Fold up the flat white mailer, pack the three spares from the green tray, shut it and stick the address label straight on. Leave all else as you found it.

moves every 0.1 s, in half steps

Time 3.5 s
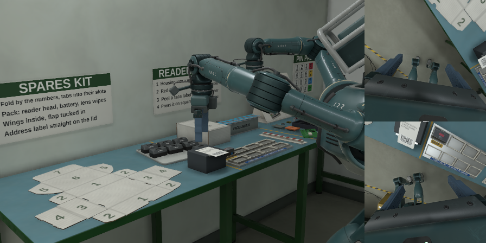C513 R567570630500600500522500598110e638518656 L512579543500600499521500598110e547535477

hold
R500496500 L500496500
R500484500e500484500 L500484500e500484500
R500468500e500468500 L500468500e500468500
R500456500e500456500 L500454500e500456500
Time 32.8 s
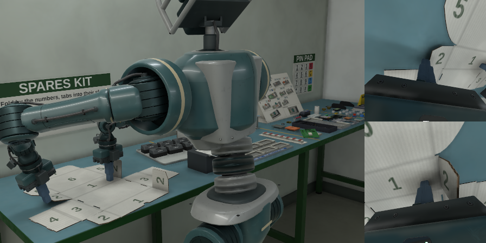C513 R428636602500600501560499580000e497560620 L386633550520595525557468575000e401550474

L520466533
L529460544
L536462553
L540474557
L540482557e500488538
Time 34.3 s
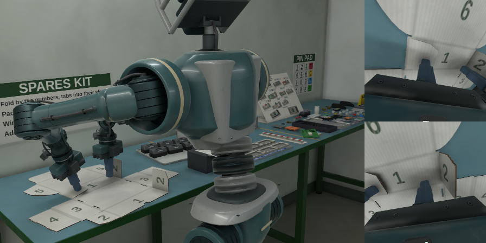C513 R430631599500600500560500580000e497558622 L405632575520595525558468575000e403552492

R573482442 L509430489493500505500e489448489
R582490437 L513424475491500507500
R586498433500500500500 L522444448489500509500
R586500433 L531472423489500509500
R588498432500500500500 L535492407489500507500
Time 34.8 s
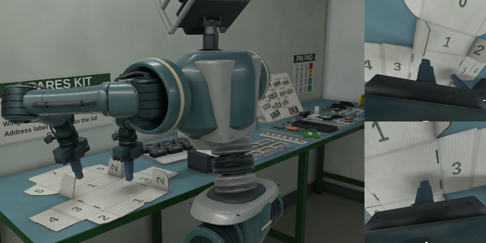C513 R452629582500600500560500580000e507557629 L410619563513598518559478577000e400540484

R586500433 L537504404489500507500e495476435
R577508440 L537508404489500507500
R566518449 L535510403489500507500
R540532470 L529514403489500507500
R516544488 L529516403489500507500
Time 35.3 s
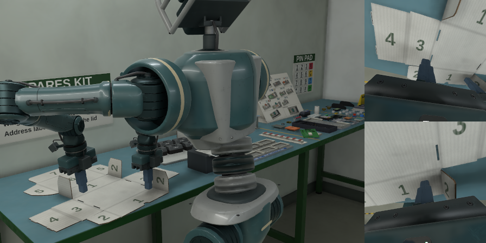C513 R468633570500600500560500580000e510562630 L419621537506599509560489579000e400536467

R500542498 L527516403487500509500
R500532500 L527518403489500509500e513500439
R500520502502500500500 L522524414491502507500e512502451
L516534433492500503500
L507544460494500501500
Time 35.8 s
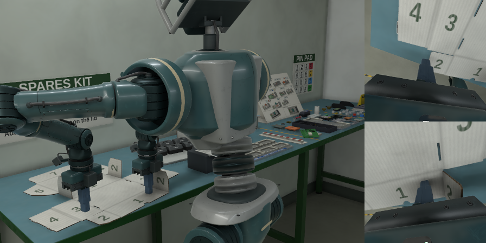C513 R468636570500600501560499580000e510564629 L425627516500600501561499579000e403537453

L502548482
L498534498e500524500
Le500512500
L498502502
hold
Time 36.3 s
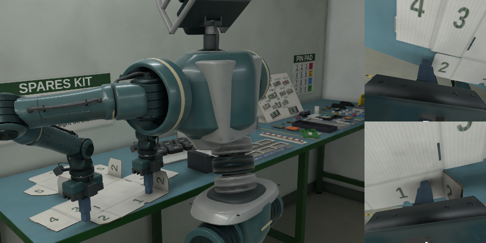C513 R468636570500600501560499580000e510564629 L425633515500600500561500579000e403541453

hold
hold
L498500502
L496500502
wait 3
L500512504
L501522506
